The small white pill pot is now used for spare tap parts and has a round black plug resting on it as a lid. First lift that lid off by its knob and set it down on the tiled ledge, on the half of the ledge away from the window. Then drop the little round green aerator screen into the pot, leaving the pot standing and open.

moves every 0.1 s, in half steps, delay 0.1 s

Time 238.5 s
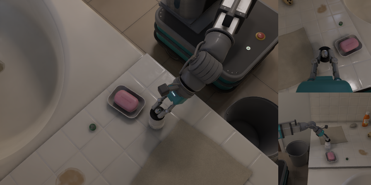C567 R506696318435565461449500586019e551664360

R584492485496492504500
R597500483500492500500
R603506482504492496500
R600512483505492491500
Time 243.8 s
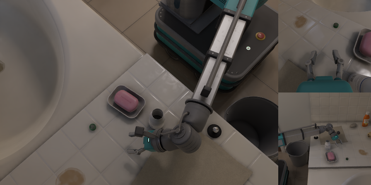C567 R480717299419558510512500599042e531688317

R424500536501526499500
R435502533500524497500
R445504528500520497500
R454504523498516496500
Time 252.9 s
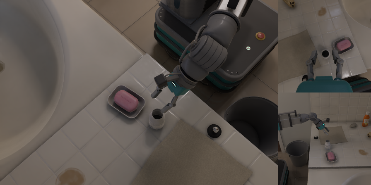C567 R504679318443575466449500586040e545643357

hold
hold
hold
hold
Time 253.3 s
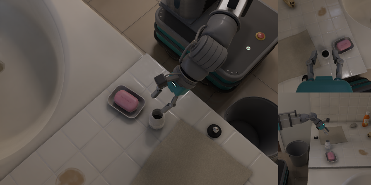C567 R504679318443575466449500586040e545643357

hold
hold
hold
hold
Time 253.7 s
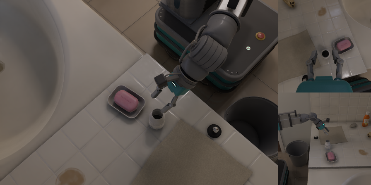C567 R504679318443575466449500586040e545643357

done
